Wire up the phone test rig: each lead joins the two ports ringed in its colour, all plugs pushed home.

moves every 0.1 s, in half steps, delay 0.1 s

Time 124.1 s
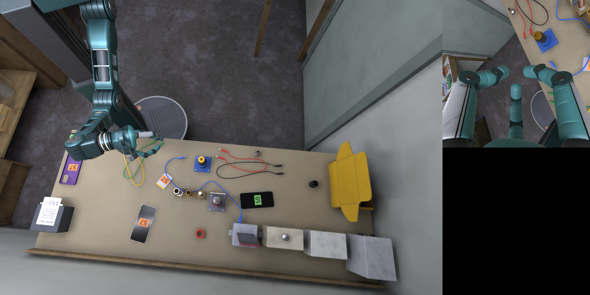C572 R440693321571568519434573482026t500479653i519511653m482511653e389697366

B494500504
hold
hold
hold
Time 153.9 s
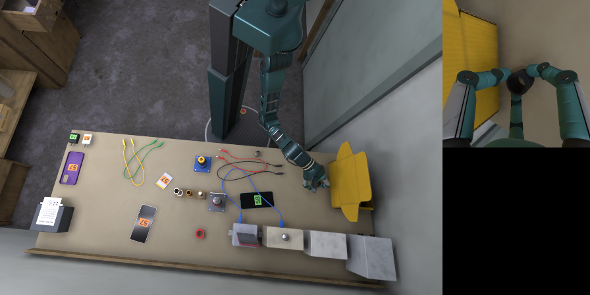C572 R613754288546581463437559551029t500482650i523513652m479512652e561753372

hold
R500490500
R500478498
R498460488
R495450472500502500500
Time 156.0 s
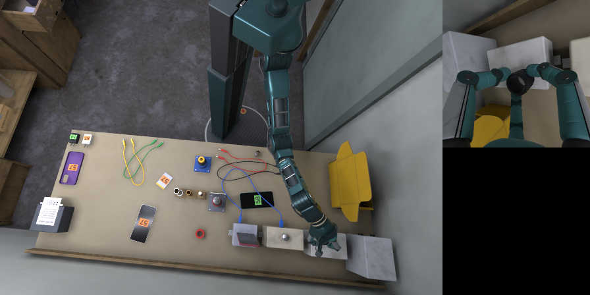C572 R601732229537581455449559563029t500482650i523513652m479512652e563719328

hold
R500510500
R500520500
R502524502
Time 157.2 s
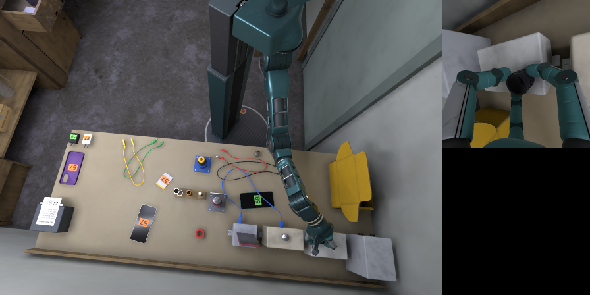C572 R602739229537581454449559563029t500482650i523513652m479512652e563722329

Ri498499499m502499499
Rt500499500i501500500m499500500
Ri501501500
Rt500498500i502501500m499501500
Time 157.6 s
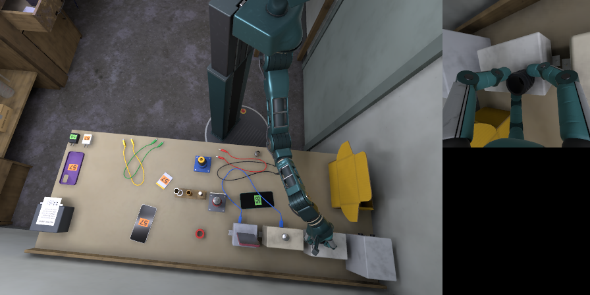C572 R602739229537581454449559563031t500481650i523513652m478512652e563722329

Rt500497500i502501500m498501500
Rt500492501i505503500m495503500
Rt500486502i510506500m490506500
Rt500486502i512507500
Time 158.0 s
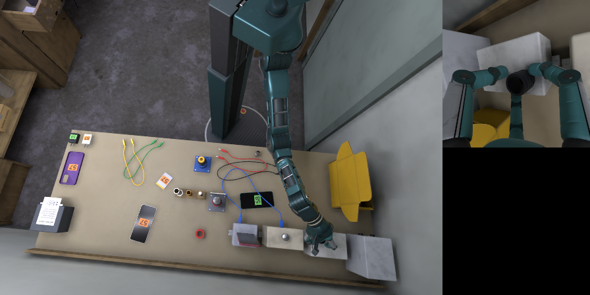C572 R602740229537581454449559563040t500475651i526515652m475515652e563722329

Rt500490501i512507500m493504500
Rt500495501i510506501m495503501
Rt500497500
Ri507504501
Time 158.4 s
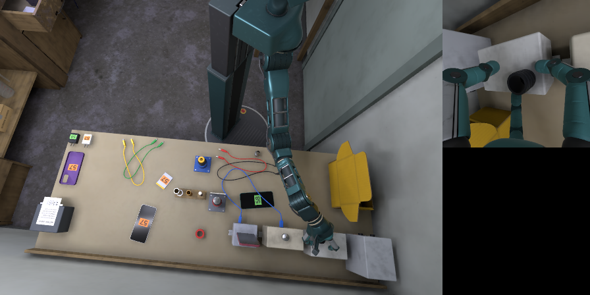C572 R602739229537581454449559563061t500462652i535520651m467519652e563722329

R498498500t500499500m497501500
R498488500i505503501
R500472498i504502501m499500500
R502456500i497498501m501499500
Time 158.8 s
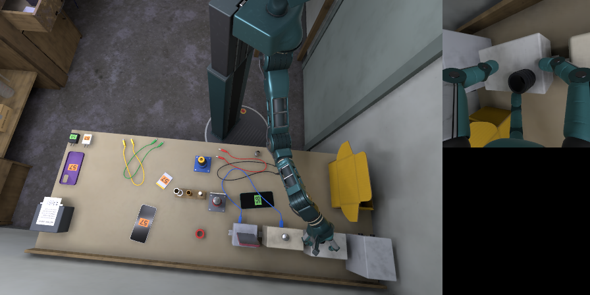C572 R601737229537581454449559563068t500461652i540523652m465520652e563722329

R500446500i494496500
R500448500
R500468500i496498500
hold
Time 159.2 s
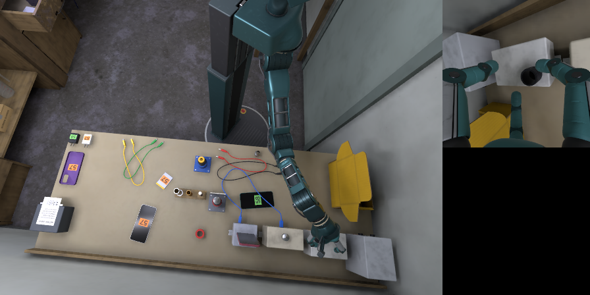C572 R601727229537581454449559563063t500461652i535520653m466520652e563718327

hold
hold
R500496500e502494500
R500486500e502484500
R500476500e502476500
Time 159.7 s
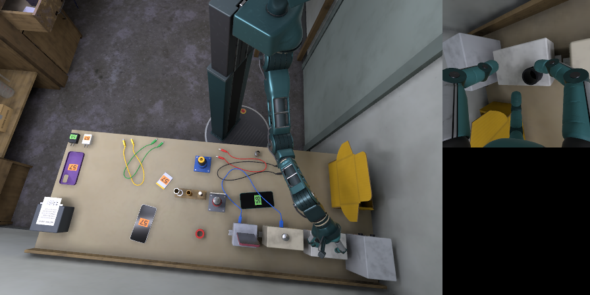C572 R601726229537581454449559563062t500461652i534520653m466520652e563717326

R500468502e502468500
R500460502e502460500
R500452500e502454498
R500446500e502452496
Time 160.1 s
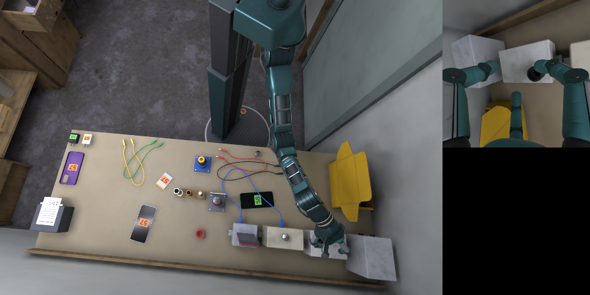C572 R601719229537581454449559563062t500461652i534520653m466520652e563710326

R500452500e502454498
R500454500e502454500
R500454500e502454500
R500454500e502454500
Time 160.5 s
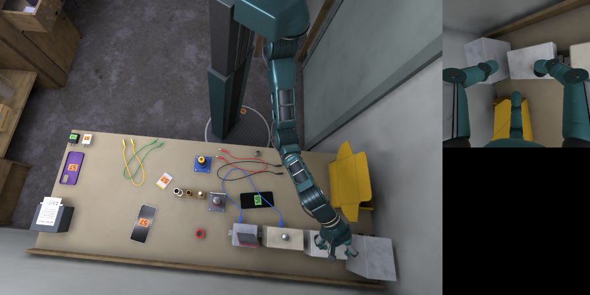C572 R601709229537581454449559563062t500461652i534520653m466520652e563700326

R500456500e502456500
R500456500e502456500
R500456500e502456500
R500458500e502456500
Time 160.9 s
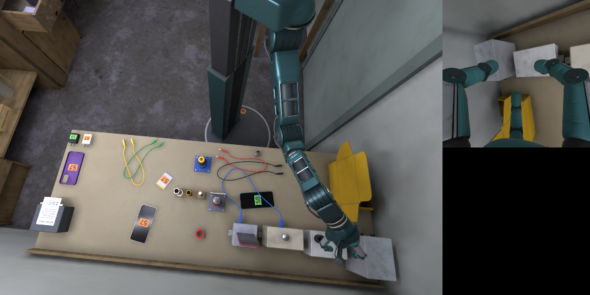C572 R601699229537581454449559563062t500461652i534520653m466520652e563690326

R500458502e502456500
R500456502e502456500
R500456500e502456500
R500456500e502456500
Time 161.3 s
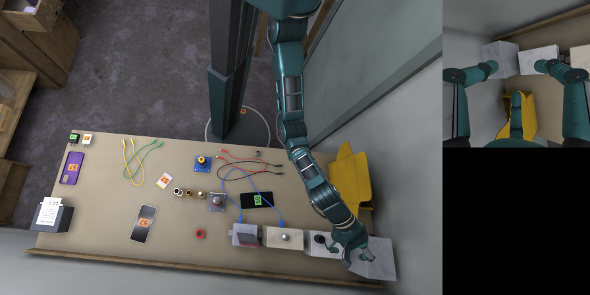C572 R601689229537581454449559563062t500461652i534520653m466520652e563681326

R500456500e502456500
R500456500e502456500
R500456500e502456500
R500456500e502456500
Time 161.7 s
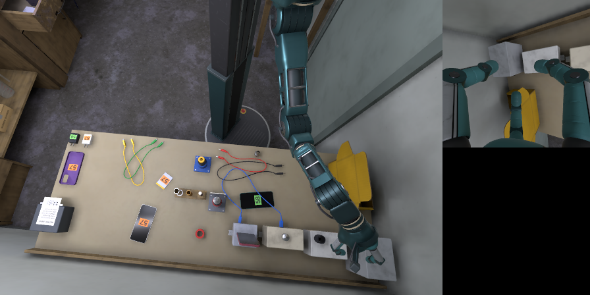C572 R601680229537581454449559563062t500461652i534520653m466520652e563671326

R500456500e502456500
R500458500e502456500
R500458500e502456500
R500462502e502458502
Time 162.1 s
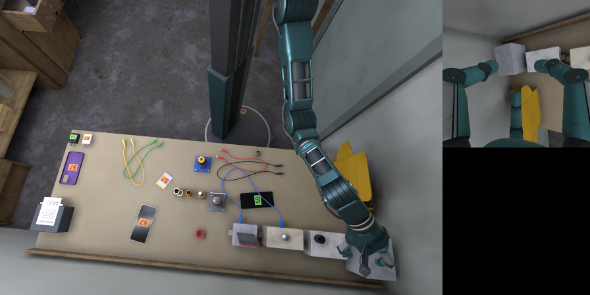C572 R601670229537581454449559563062t500461652i534520653m466520652e563662326

R500468502e500462502
R500478500e502474502
R500490500e502486500
hold
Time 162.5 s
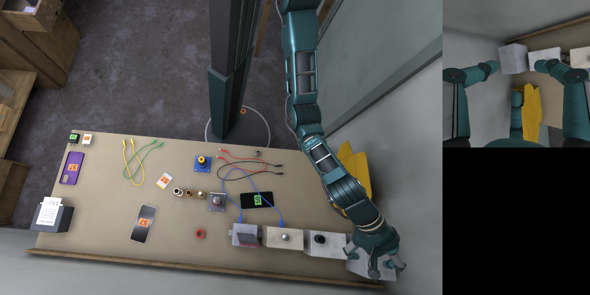C572 R601664229537581454449559563062t500461652i534520653m466520652e563654326

hold
hold
hold
hold
B508500500
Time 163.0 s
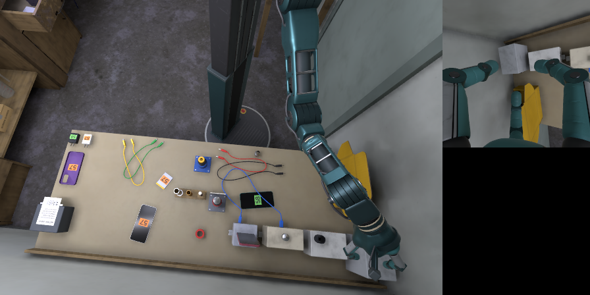C572 R601663229537581454449559563062t500461652i534520653m466520652e563654326

B521500500
B530500500
R512506492502500502500 B528500500
B516500500
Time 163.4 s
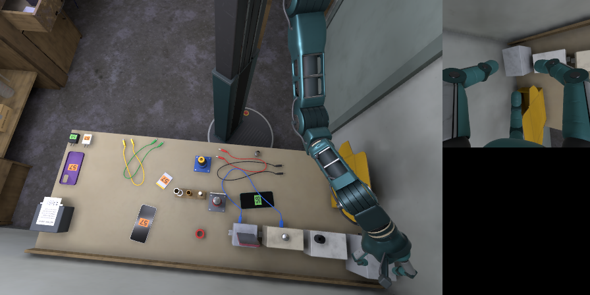C572 R608663224537581454449559563062t500461652i534520653m466520652e569654322

R500498502
hold
hold
hold
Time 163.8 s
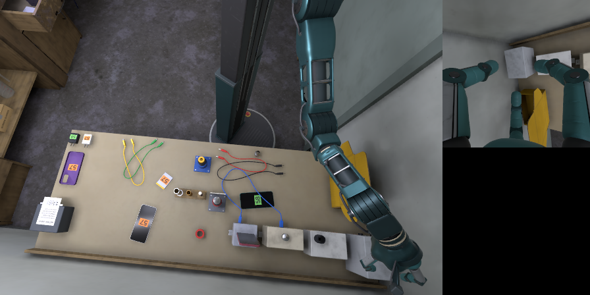C572 R610663222537581455449558563062t500461652i534520653m466520652e572653319

hold
hold
hold
hold
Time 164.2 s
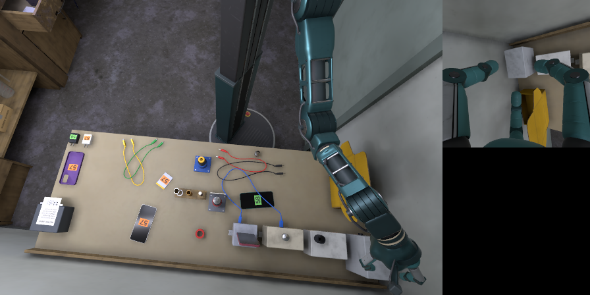C572 R611664222537581455449558563062t500461652i534520653m466520652e572653319

hold
R495500516500498500500
R501510526500496504500
R504520544498492508500
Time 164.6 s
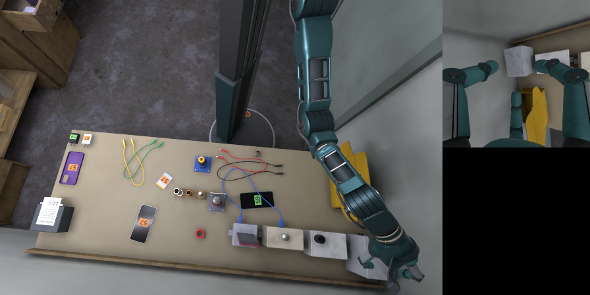C572 R610663224537581455448558563062t500461652i534520653m466520652e572654320

R502524564496488510500
R495528584496484512500
R491530598496480514500
R491532602497476516500
